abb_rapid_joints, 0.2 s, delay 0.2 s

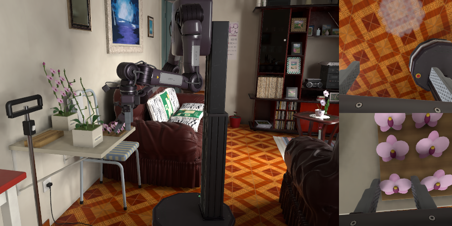R joints 7 21 -48 70 12 -46 58, 475 -179 40, 47 -14 -87, -28 -96 0, 47. L joints -5 -3 37 110 3 -104 -40, 342 439 253, 0 0 -100, 0 -100 0, 110. Torso joints 912. Base. Camera 246 1493 542, -6 -97 -23, -100 6 0
T_ROB_R: MoveAbsJ [7.1,21.1,-48.4,69.6,11.7,-45.8,58.2], vmax, fine, tool0;
T_ROB_R: g_MoveTo 46.6;
T_ROB_L: MoveAbsJ [-4.9,-2.9,37.2,110.0,2.9,-104.4,-40.2], vmax, fine, tool0;
T_ROB_L: g_MoveTo 110.0;
Set_torso [912.1];
Set_base [0.0,0.0,0.0];

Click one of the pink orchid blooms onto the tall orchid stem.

T_ROB_R: MoveAbsJ [6.9,21.2,-48.4,69.7,11.9,-45.1,58.3], vmax, fine, tool0;
T_ROB_R: g_MoveTo 37.3;
